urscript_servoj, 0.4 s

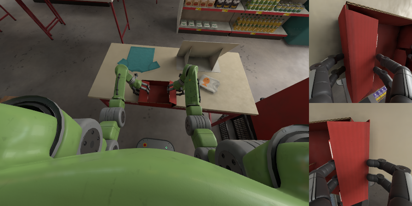R joints -6 -1 49 54 149 125 -128, 527 -99 58, 0 21 -98, 4 -98 -21, 39, tips 18 -35 135, 18 20 128, -18 21 128, -18 -35 135. L joints 9 -8 63 37 67 -117 122, 513 143 47, 0 -48 -88, 0 -88 48, 75, tips 18 45 147, 18 -47 146, -18 -46 146, -18 41 147. Torso joints 744. Base. Camera 87 7 769, 42 5 -90, 11 -99 0
servoj([-0.1013, -0.0227, 0.8578, 0.9395, 2.5945, 2.1764, -2.2277]) # right
rq_move(176) # right
set_thumb([0.018, -0.035, 0.135]) # right
set_index([0.018, 0.020, 0.128]) # right
set_middle([-0.018, 0.021, 0.128]) # right
set_ring([-0.018, -0.035, 0.135]) # right
servoj([0.1489, -0.1440, 1.0993, 0.6384, 1.1780, -2.0443, 2.1367]) # left
rq_move(103) # left
set_thumb([0.018, 0.045, 0.147]) # left
set_index([0.018, -0.047, 0.146]) # left
set_middle([-0.018, -0.046, 0.146]) # left
set_ring([-0.018, 0.041, 0.147]) # left
set_torso([0.744])
set_base([0.000, 0.000, 0.0000])

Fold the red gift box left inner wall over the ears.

servoj([-0.1031, -0.0129, 0.8288, 0.9316, 2.6263, 2.1465, -2.2123]) # right
rq_move(139) # right
set_thumb([0.018, -0.034, 0.134]) # right
set_index([0.018, 0.040, 0.139]) # right
set_middle([-0.018, 0.036, 0.139]) # right
servoj([0.1391, -0.1410, 1.0728, 0.6426, 1.1526, -2.0120, 2.1194]) # left
rq_move(129) # left
set_thumb([0.018, 0.044, 0.147]) # left
set_index([0.018, -0.039, 0.147]) # left
set_middle([-0.018, -0.042, 0.146]) # left
set_ring([-0.018, 0.045, 0.148]) # left
set_torso([0.743])
